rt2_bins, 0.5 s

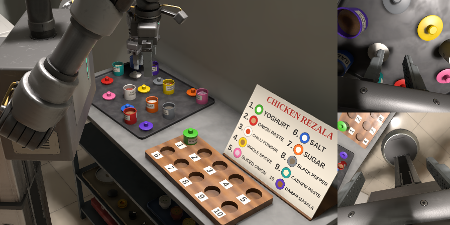R 316 24 498, 0 0 -100, 0 -100 0, 110. L 199 765 89, 0 -1 -100, -31 -95 1, 34. Base. Camera 418 -1132 1110, -4 83 -56, 100 4 0

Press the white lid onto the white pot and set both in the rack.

0 128 128 128 128 128 128 0 117 150 126 128 128 128 175 128 128 128
